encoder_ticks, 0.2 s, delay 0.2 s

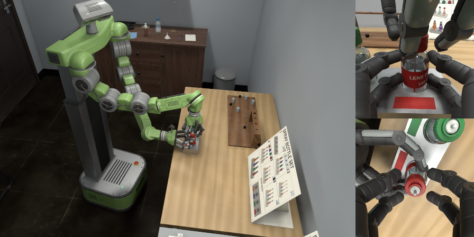R joints -8 46 33 32 60 -147 31, 664 -114 118, -2 1 -100, 80 60 -1, 33, tips 19 -25 147, 18 24 146, -18 24 146, -18 -24 147. L joints -47 14 49 15 -73 -70 -149, 661 -115 69, 97 21 -8, 21 -98 -1, 29, tips 19 23 146, 18 -23 146, -18 -23 146, -18 24 146. Torso joints 669. Base. Camera 950 -1288 1254, -23 73 -65, 95 32 2
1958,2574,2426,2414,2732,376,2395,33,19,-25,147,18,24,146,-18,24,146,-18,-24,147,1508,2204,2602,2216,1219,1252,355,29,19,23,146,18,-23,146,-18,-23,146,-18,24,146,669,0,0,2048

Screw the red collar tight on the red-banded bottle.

1958,2599,2337,2505,2787,310,1830,33,19,-25,146,18,25,146,-18,24,146,-18,-24,146,1507,2204,2601,2216,1219,1252,356,14,18,6,140,19,0,137,-17,2,136,-17,-1,136,668,0,0,2048
